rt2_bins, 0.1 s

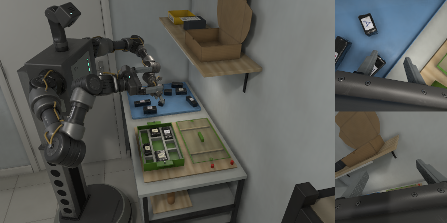R 535 -200 1435, 84 53 -7, 50 -82 -27, 110. L 442 461 941, 26 28 -92, 72 -69 0, 61. Base. Camera 719 -1170 1919, -11 83 -55, 99 13 0

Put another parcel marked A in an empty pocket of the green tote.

0 128 128 128 128 128 128 0 127 146 124 129 128 152 114 128 128 128
